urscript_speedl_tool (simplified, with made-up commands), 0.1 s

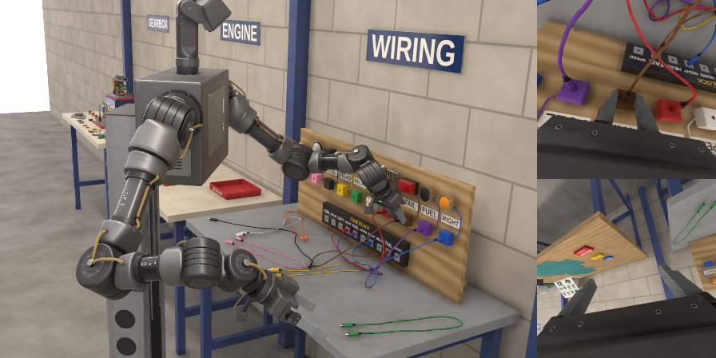R 116 632 1152, 82 57 11, -14 0 99, 110. L 449 654 1884, 54 78 30, -48 0 87, 30. Base. Camera 865, 1 27 96, 100 -3 0

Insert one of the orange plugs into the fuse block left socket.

right: speedl(in_tool([0.000, 0.000, 0.000, 0.00, 0.00, 0.00]), a=5)
right: rq_move(0)
left: speedl(in_tool([-0.003, 0.000, -0.036, 0.00, 0.00, 0.00]), a=5)
left: rq_move(185)
set_base([0.000, 0.000, 0.00])
